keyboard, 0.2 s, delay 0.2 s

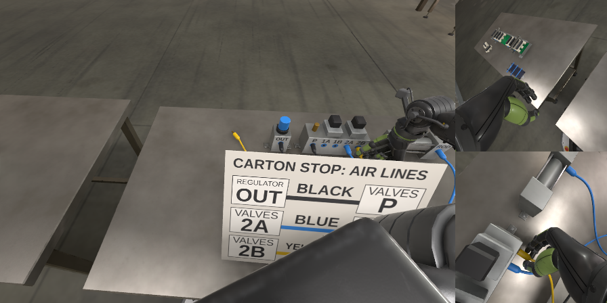R 444 524 393, -56 81 14, 82 57 -5, 11, tips 15 31 125, 23 60 126, 7 53 126, -10 40 66, -21 39 60. L -411 232 119, 27 96 -4, 86 -26 -44, 20, tips 15 -30 125, 24 -64 125, 6 -64 125, -10 -40 66, -21 -39 60. Base. Head -23 52. Camera 576, 0 79 62, 100 0 0

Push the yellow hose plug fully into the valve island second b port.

R> r1 w1 x11 thumb 1 14 -8 index -1 -8 -3 middle -1 -7 -4 ring 0 0 -1 little 0 0 -1 L> s1 x1
